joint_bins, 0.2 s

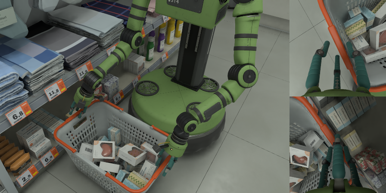R joints 14 1 5 60 -23 -60 3, 484 -330 260, 23 -36 -91, -4 -93 36, 40. L joints 23 24 -50 64 -153 43 34, 507 184 253, 39 -10 -91, -4 -99 10, 51. Torso joints 396. Camera 1073 402 1149, -65 -38 -65, -54 84 5

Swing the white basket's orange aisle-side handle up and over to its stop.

128 128 128 128 128 128 128 60 128 128 128 128 128 128 128 68 128
